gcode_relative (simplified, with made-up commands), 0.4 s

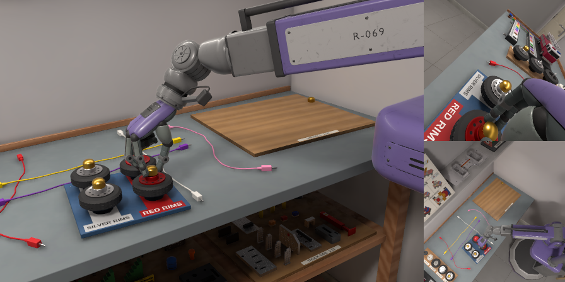R 526 357 79, -1 -1 -100, 17 99 -1, 17, tips 15 31 121, 24 63 122, 6 62 122, -8 29 68, -17 30 59. Base. Camera -196 693 447, 77 -52 -37, -57 -82 -3

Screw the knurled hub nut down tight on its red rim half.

G91 G1 X0.2 Y-0.5 Z-0.1 A-0.2 B0.2 C-42.1 S1.7
M100 (thumb) 0.6 1.4 -0.4
M100 (ring) 0.2 0.0 -3.6
